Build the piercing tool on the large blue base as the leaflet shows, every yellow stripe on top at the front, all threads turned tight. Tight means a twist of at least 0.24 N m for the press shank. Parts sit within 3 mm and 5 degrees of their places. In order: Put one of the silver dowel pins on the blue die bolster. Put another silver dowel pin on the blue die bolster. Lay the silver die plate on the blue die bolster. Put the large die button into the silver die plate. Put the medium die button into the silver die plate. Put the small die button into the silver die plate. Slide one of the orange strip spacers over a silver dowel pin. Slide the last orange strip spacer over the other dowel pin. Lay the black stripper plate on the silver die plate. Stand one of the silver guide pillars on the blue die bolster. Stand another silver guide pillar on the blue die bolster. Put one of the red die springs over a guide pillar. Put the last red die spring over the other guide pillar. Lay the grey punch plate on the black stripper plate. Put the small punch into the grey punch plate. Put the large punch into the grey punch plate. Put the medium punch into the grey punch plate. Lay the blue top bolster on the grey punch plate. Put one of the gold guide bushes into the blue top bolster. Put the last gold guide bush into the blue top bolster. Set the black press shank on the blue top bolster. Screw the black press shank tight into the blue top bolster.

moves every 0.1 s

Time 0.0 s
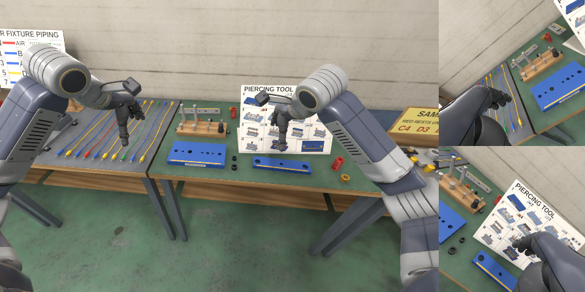C543 R546593360500600500505500600096t515488623i521606624m504606625r487607622l472604602e598583294 L439582356500600500495500400096t515512623i521394624m504394625r487393622l472396602e390577288 E502543

R500499499 L500499499
R500497499 L500497499
R500491499e500492500 L501491499e501491501
R501483499e500483500 L501483498e501483500
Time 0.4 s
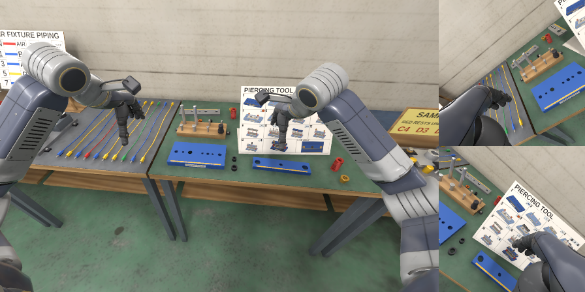C543 R546592360500600500505500600096t515488623i521606624m504606625r487607622l472604602e598584294 L440582356500600500495500400096t515512623i521394624m504394625r487393622l472396602e390578288 E502543

R501477498e500478500 L500476498e501478501
R500473498e499476502 L500473498e501476502
R500474499e499477502 L501474499e501476502
R500477499e499479501 L500477499e501478502
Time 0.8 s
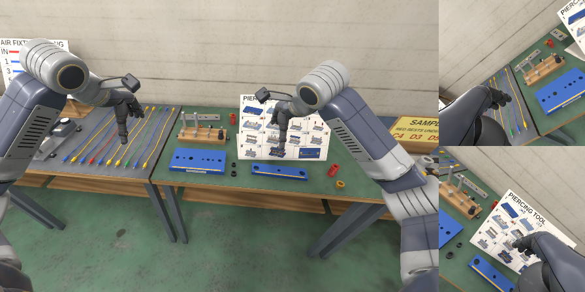C543 R546591361500600500505500600096t515488623i521606624m504606625r487607622l472604602e598583294 L439581356500600500495500400096t515512623i521394624m504394625r487393622l472396602e390577289 E502543

R501480499e500480500 L500480499e501480501
R501480499e500480500 L500480499e501480500
R501482498e500481499 L501482498e500482499
R500489498e500487498 L501489498e500487499
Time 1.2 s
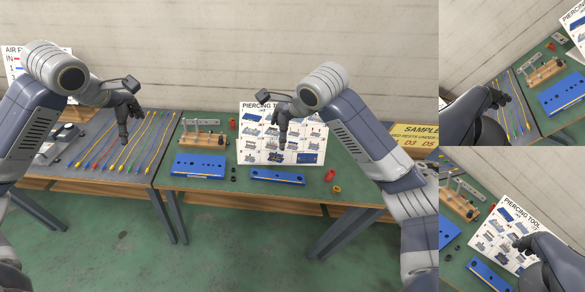C543 R546592360500600500505500600096t515488623i521606624m504606625r487607622l472604602e598583294 L440582356500600500495500400096t515512623i521394624m504394625r487393622l472396602e390577288 E502543

hold
hold
hold
hold
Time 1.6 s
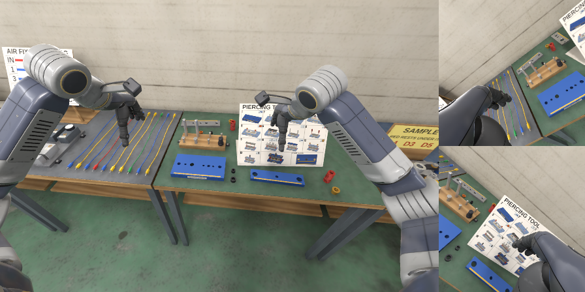C543 R546593360500600500505500600096t515488623i521606624m504606625r487607622l472604602e598583293 L439583356500600500495500400096t515512623i521394624m504394625r487393622l472396602e390577288 E502543

hold
B502500500
B508499498
B517497496
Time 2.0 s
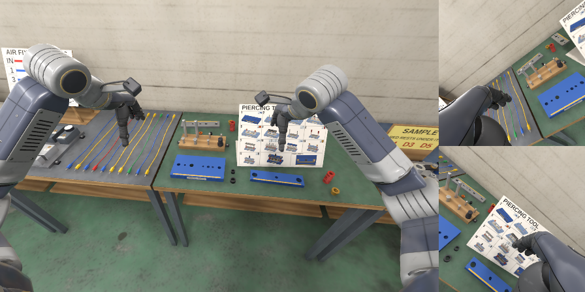C543 R546592361500600500505500600096t515488623i521606624m504606625r487607622l472604602e598583294 L440582357500600500495500400096t515512623i521394624m504394625r487393622l472396602e390577289 E502543

B526494494
L502501504 B534493492
B541492490
B546491489
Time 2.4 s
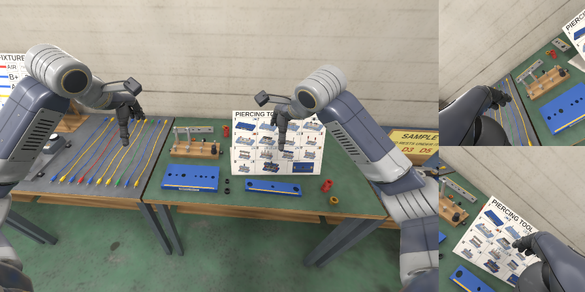C543 R546593361500600500505500600096t515488623i521606624m504606625r487607622l472604602e597583292 L439583357500600500495500400096t515512623i521394624m504394625r487393622l472396602e389577286 E502543

B548490489
B548490489
B547491489
B544492490
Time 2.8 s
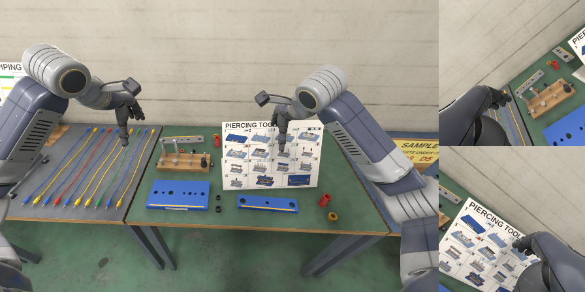C543 R546593360500600500505500600096t515488623i521606624m504606625r487607622l472604602e597583291 L439583356500600500495500400096t515512623i521394624m504394625r487393622l472396602e389577285 E502543

B539493491
B533494493
B525495494
B515497496
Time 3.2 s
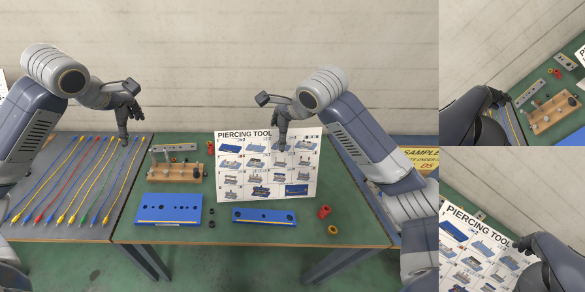C544 R546593360500600499505501600096t515488623i521606624m504606625r487607622l472604602e597583291 L439583355500600499495499400096t515512623i521394624m504394625r487393622l472396602e389577285 E502543

B506499498
B506500500
B513500501
B522500500
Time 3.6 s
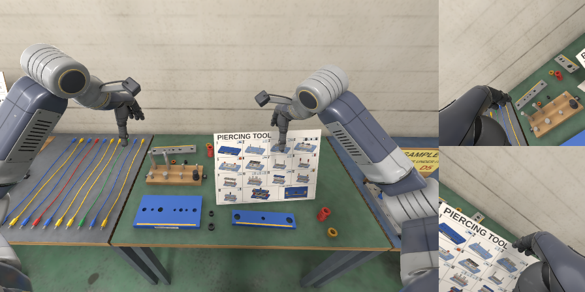C543 R546592361500600501505499600096t515488623i521606624m504606625r487607622l472604602e598583295 L439582357500600501495501400096t515512623i521394624m504394625r487393622l472396602e390577290 E502543

B531500500
B539500500
B544500500
B547500500
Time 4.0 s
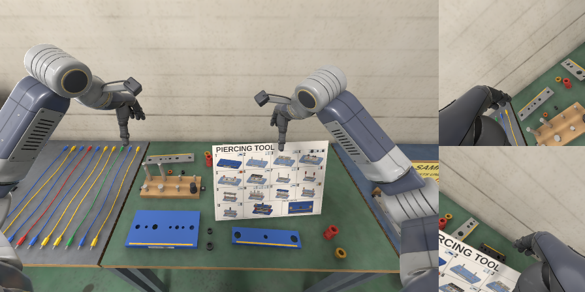C543 R546593361500600499505501600096t515488623i521606624m504606625r487607622l472604602e597583290 L439583356500600499495499400096t515512623i521394624m504394625r487393622l472396602e390577285 E502543

B549500500
B548500500
B545500500
B541500500
